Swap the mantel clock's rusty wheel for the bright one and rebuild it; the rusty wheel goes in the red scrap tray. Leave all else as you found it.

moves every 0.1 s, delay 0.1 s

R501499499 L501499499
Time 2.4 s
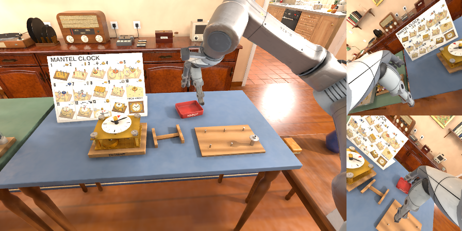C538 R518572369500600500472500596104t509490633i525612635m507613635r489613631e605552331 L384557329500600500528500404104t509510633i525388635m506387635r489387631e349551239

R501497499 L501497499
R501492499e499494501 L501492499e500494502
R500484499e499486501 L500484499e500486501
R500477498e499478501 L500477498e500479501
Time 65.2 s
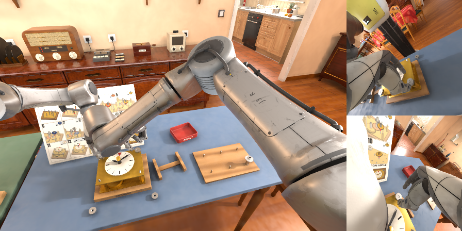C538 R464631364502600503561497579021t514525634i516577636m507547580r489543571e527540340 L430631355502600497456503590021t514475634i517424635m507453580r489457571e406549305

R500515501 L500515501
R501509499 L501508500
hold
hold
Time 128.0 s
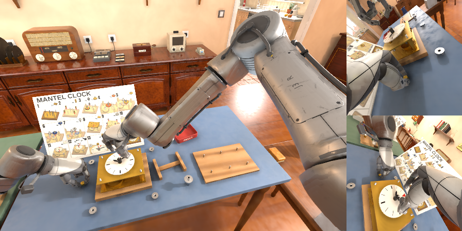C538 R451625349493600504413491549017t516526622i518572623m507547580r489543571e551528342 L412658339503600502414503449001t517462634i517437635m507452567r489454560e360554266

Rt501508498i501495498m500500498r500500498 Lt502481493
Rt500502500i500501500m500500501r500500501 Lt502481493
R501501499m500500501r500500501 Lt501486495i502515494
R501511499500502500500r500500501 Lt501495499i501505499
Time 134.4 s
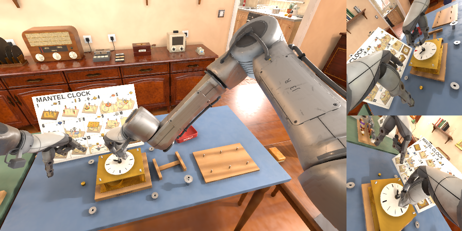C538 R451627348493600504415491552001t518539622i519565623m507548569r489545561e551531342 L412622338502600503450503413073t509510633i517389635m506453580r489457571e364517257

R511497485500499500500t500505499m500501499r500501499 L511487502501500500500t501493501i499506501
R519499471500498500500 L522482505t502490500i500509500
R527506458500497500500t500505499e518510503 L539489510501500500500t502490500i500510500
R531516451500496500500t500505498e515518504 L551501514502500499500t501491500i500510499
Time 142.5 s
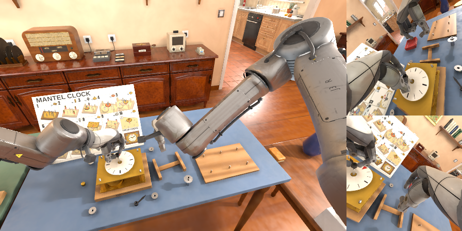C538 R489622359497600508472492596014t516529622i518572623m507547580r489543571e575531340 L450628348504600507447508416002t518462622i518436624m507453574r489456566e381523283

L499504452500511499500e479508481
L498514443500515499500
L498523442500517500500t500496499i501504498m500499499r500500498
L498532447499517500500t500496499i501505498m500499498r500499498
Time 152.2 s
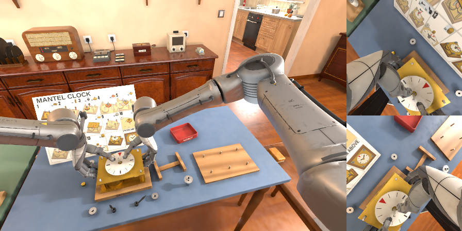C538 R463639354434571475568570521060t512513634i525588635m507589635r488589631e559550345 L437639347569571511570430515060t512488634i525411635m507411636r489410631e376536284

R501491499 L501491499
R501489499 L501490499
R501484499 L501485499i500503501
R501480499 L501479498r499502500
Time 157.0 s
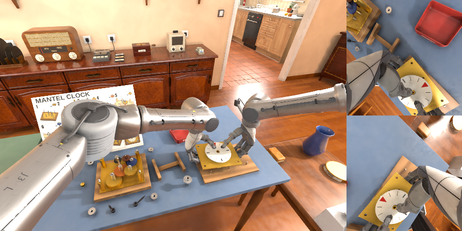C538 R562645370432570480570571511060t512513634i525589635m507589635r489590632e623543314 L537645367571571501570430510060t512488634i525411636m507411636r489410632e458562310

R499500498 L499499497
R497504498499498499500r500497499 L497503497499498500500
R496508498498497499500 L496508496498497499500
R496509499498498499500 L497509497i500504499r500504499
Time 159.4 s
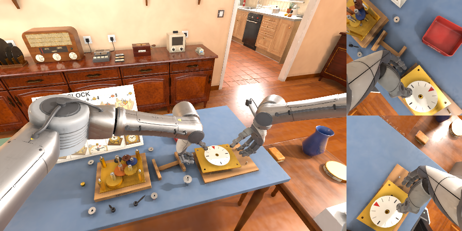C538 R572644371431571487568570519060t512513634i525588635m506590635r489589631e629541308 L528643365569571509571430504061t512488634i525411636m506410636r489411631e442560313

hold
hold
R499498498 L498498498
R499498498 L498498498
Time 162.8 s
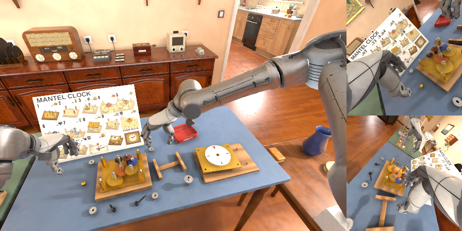C538 R489622359500600501400500498060t512513634i525589635m506589636r489589631e591535337 L412622338500600500492500400060t512488634i525411636m506411636r489411631e356534252

hold
hold
L501499499
R502500499 L502499500
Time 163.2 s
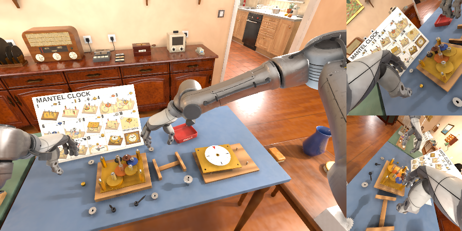C538 R489622359500600500400500498060t512513634i525589635m506589636r489589631e590535336 L411622337500600500493500400060t512488634i525411636m506411636r489411631e356534252

R502500499
hold
hold
L501499499
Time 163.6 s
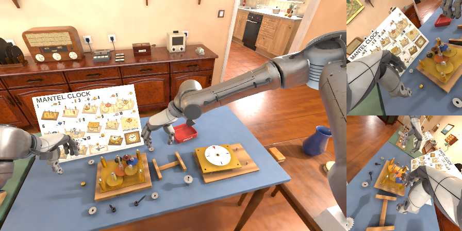C538 R489622359500600500400500498060t512513634i525589635m506589636r489589631e591535336 L412622338500600500493500400060t512488634i525411636m506411636r489411631e356534252

Rt500498501i499503501m500497499
Rt499492501i497510501m499482491r499488497
Rt497485501i494517501m499465472r499467482
Rt497481499i493519498m500463456r500456456
Rt498485498m502478457r501469449
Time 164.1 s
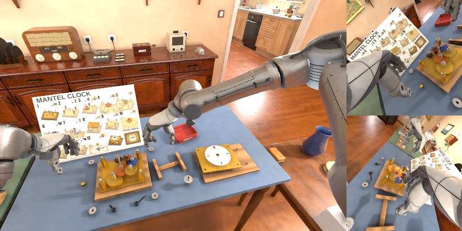C538 R489622359500600500400500498065t510501635i521604637m505561617r488564620e591535336 L412622338500600500493500400060t512488634i525411636m506411636r489411631e356534252

Ri497505498
Rr501498486
Rm500500497r500500494
R500499499t500502501i499500500m500500498r500501496
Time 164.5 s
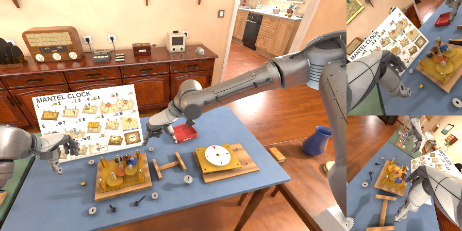C538 R489622359500600500400500498072t509490633i516609635m507547582r489543575e591535336 L412622338500600500493500400060t512488634i525411636m506411636r489411631e356534252

R493492499500497500500t501505501i500497500
R484485499500492500500t501509501i500493500
R469491500500481500500t501510500i500491500
R454503501500470501500i500491500
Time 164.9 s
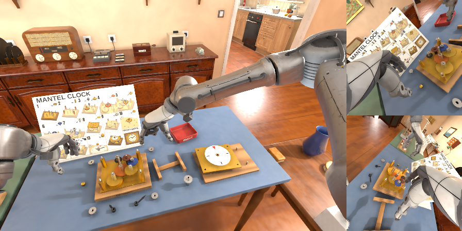C538 R484619359500600501401500490063t510496634i516603636m507547580r489544572e588535337 L412622338499600500493500400060t512488634i525411636m506411636r489411631e356534252

R445513500499464501500i500490500
R445516500499463501500t500503499i500489500
R452517499499466502500t501506500i500489500
R461518499499470502500t501509500i500489500e432533499
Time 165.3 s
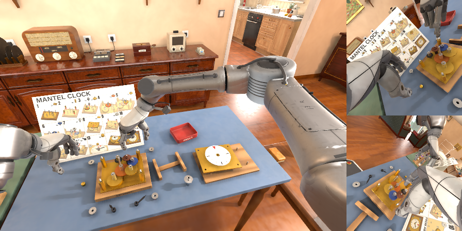C538 R463624359498600498418498443050t511503634i516590636m507547580r489544572e564551344 L412622338500600500493500400060t512488634i525411636m506411636r489411631e356534252

R477521499500481501500t502510500i500495500e451523496
R491522499501492500500t502511500i500495500
R500516500t502510500i500496500
R502506500t499500500
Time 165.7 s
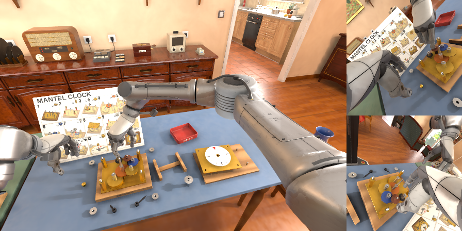C538 R454634359498600497433496425033t513515634i516582636m507547580r489544572e545562344 L412623338500600500493500400060t512488634i525411636m506411636r489411631e356534252

Rt501517497i503479495m500500498r500500498
Rt500499500i500499500m499500500r500500499
Rt500501500m500500501
Rt499497501r500500501
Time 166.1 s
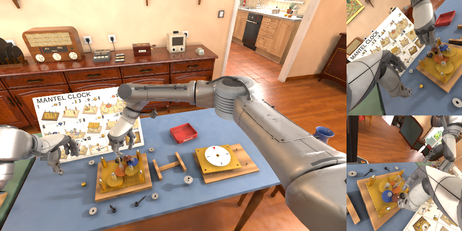C538 R454635359498600497433497426020t514523633i518572634m506547579r489544571e544563344 L412623338500600500493500400060t512488634i525411636m506411636r489411631e356534252

Ri499504500
hold
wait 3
R502499500
hold
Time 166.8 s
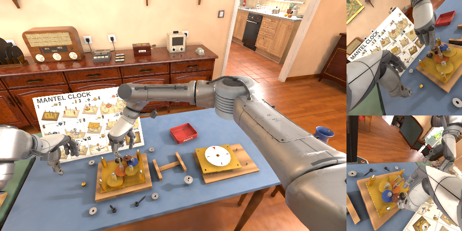C538 R454635359498600497433497426025t514522634i516579635m507547580r489544571e545563344 L412623338500600500493500400060t512488634i525411636m506411636r489411631e356534252

hold
hold
R502513499
R502526500
R502529500
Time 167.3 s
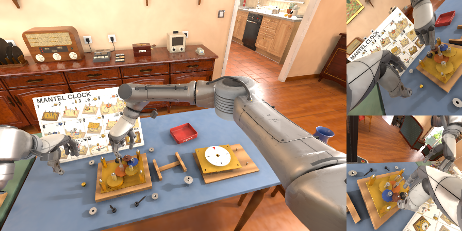C538 R454636360498600498433497426025t514522634i516579635m507547580r489544571e544564344 L412623338500600500493500400060t512488634i525411636m506411636r489411631e356534252

R502521499
R502511499e494506499
hold
hold
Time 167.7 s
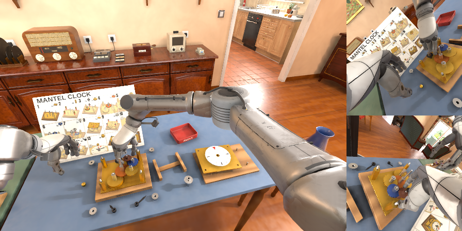C538 R455646360498600497433496426025t514522634i516579635m507547580r489544571e543570343 L412623338500600500493500400060t512488634i525411636m506411636r489411631e356534252

hold
R501499499t500502500i500499500
Rt501505500i500496500
hold
Rt501504500i500496500
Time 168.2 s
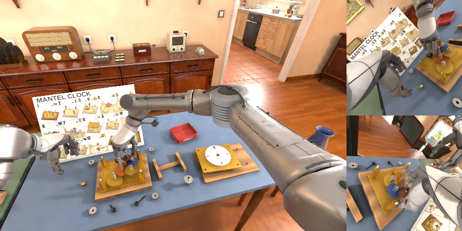C538 R454646360498600497433497426022t514524634i516578635m507547580r489544571e543569343 L412622338500600500493500400060t512488634i525411636m506411636r489411631e356534252

Rt501504500i500496500
Ri500501500
Rt500505499i501494499m500500499r500500499
R501498499t501511497i502487497m500500496r500500497
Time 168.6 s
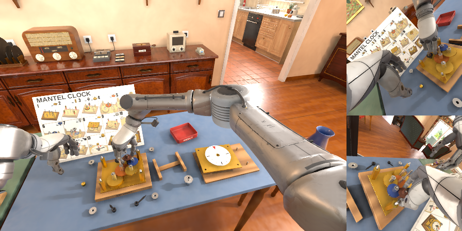C538 R454646360498600497433497426017t515528634i516576636m507547580r489544571e543569343 L412622338500600500493500400060t512488634i525411636m506411636r489411631e356534252

R501496499t501516495i502481495
R501494499t501515496m500500496r500500497
R502489499t500512497i501491497m500500497r500500497
R502484499t499510498i501491498m500500497r500500497
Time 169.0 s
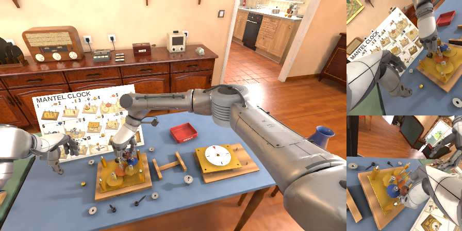C538 R454645360498600497433497426002t517537632i518565633m507547576r489544568e543569343 L412622338500600500493500400060t512488634i525411636m506411636r489411631e356534252

R501479499t499504499i501496499m500500497r500500497
R501476499t498502500i500497500m500500497r500501497
R501475499t498504499i500495499m500500497r500501497
R502477499t499507498i501493498m500500497r500501497e500487501
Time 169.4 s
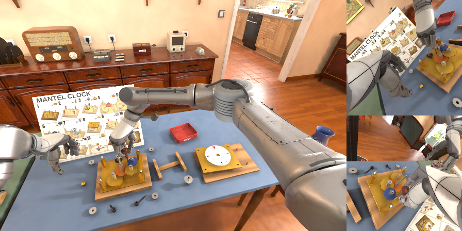C538 R454637360498600498433497426003t516537632i518566633m507547572r489544564e545565344 L412622338500600500493500400060t512488634i525411636m506411636r489411631e356534252

R502485500t499510497i501491498m500500497r500501497
Rt499512496i501490497m500501498
Rt499511496i501491497m500501498r500501499
Rt499512497i501489497
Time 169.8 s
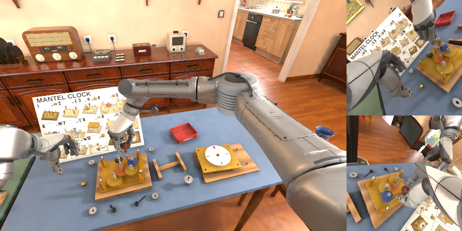C538 R454631360498600498433497426000t517539632i517563633m507547569r489546561e545561344 L412622338500600500493500400060t512488634i525411636m506411636r489411631e356534252

Rt499509497i502490497
R501498498t499509498
Rt499510497i502489497
Rt498510497
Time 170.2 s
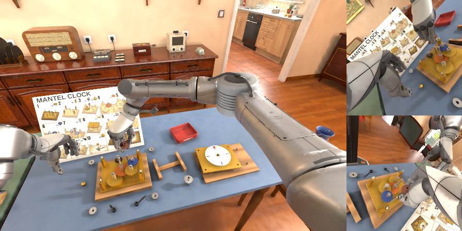C538 R454631360498600497433497426000t517541632i518562633m507548568r489546561e545561344 L412622338500600500493500400060t512488634i525411636m506411636r489411631e356534252

Rt499508498i501492498
R501494499t499503499i500497499
R501492499t500500499i500500499
R501502499t500500499i500501500
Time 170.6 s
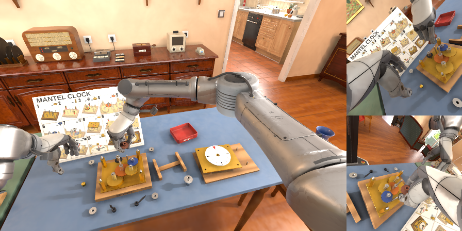C538 R454630360498600497433497426000t517539632i518562634m507548567r489546561e545560344 L412622338500600500493500400060t512488634i525411636m506411636r489411631e356534252

R501516499t500500499i500501500
R501516499t500499500i500501500
Rt499497501i500503500
Rt498490502i499509501m500499503r500499503
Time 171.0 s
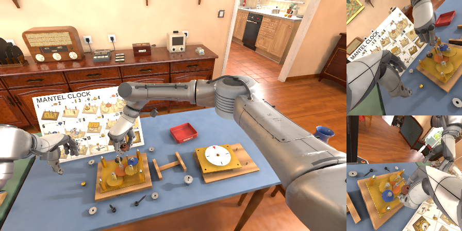C538 R454634360498600497433497426002t517538631i518564634m507548568r489546561e545563344 L412622338500600500493500400060t512488634i525411636m506411636r489411631e356534252

Rt497484502i499515501m500499506r500498506
Rt497483501i499515501m499500508r500497507
Rt498492501i499509501m499500507r500499506
Rt500499500i500501500m500500506r500500505
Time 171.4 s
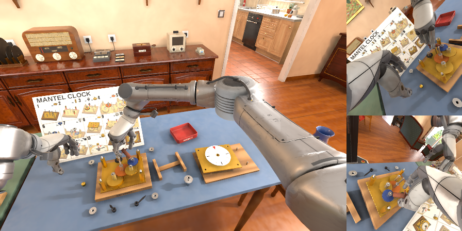C538 R454634360498600497433497426024t514523634i517579635m507547573r489544566e545563344 L412622338500600500493500400060t512488634i525411636m506411636r489411631e356534252

Ri500498500r500500503
Rm500500503
hold
hold
